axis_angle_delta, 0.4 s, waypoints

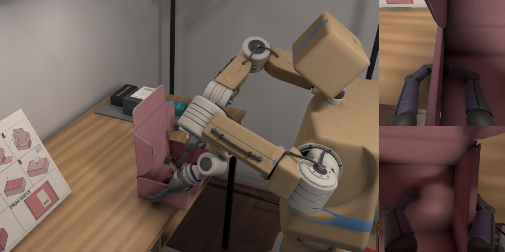R 484 -81 19, 39 -2 -92, 1 -100 3, 94, tips 0 -59 145, 0 51 146. L 494 123 23, 76 10 -65, 11 -99 -1, 5, tips 0 9 144, 0 -13 145. Base. Camera -17 1110 897, 33 -81 -49, -92 -39 3

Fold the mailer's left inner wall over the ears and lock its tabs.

right position: -0.3 -0.2 -0.9; rotation: -0.94 0.24 0.24 2.6; gripper: 7.9; thumb: 0.0 0.4 0.1; index: 0.0 0.0 0.0
left position: 0.0 -0.1 -1.5; rotation: -0.60 -0.28 -0.75 1.3; gripper: 0.0; thumb: 0.0 -0.2 -0.1; index: 0.0 1.1 -0.4
base: 0.0 0.0 0.0
